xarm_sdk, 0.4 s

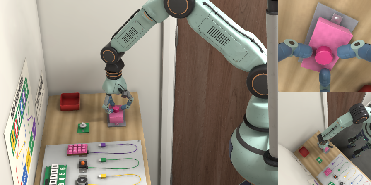R 525 -26 44, 0 0 -100, 96 28 0, 40, tips 0 -28 133, 24 14 132, -24 14 132. Base. Camera -68 1396 1050, 28 -81 -52, -95 -32 -1
arm.set_servo_cartesian([524.5, -25.8, 43.9, -179.8, 0.0, 106.4])
arm.set_gripper_position(237)
arm.move_thumb(0.0, -28.3, 132.7)
arm.move_index(23.6, 14.2, 132.2)
arm.move_middle(-23.7, 14.3, 132.2)
base.move(0.0, 0.0, 0.0)

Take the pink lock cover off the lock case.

arm.set_servo_cartesian([525.3, -26.6, 35.0, -179.9, 0.1, 106.4])
arm.set_gripper_position(239)
arm.move_index(24.5, 14.0, 132.3)
arm.move_middle(-24.5, 14.1, 132.3)
base.move(-0.2, -0.2, 0.0)
